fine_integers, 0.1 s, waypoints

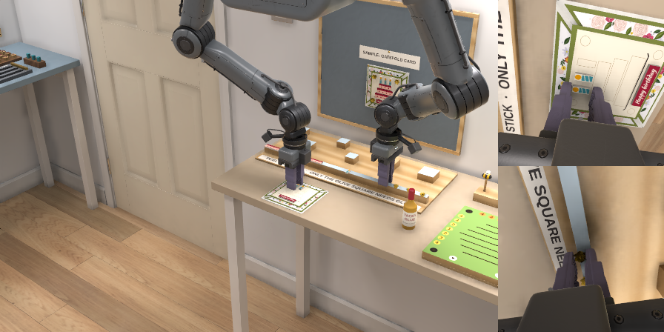R 272 -132 45, 0 0 -100, 100 2 0, 14. L 145 90 19, 0 0 -100, -100 0 0, 24. Base. Camera -1145 -850 963, 66 57 -48, 64 -77 -4
27168,-13163,4460,21977,22446,38,1387,14528,9009,1860,-22219,22188,52,2441,0,0,0

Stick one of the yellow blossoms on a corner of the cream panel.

27068,-13178,5160,21977,22448,44,1146,14527,9005,2458,-22337,22095,-86,2430,0,5,-2
